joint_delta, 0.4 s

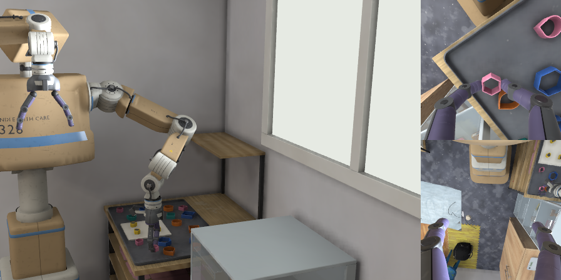R joints 145 -16 -98 72 -84 58 87, 284 25 513, 0 0 -100, 0 100 0, 126, tips 0 -74 146, 0 74 147. L joints 43 60 -80 107 -64 -31 94, 253 369 43, 1 0 -100, -83 56 -1, 25, tips 0 22 146, 0 -20 146. Torso joints 590. Base. Camera 1780 -155 781, -88 43 -21, 43 90 1

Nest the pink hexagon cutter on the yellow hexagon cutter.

R500500501500500500500500 L461593478675511443364484t500491497i500513495 B500500500
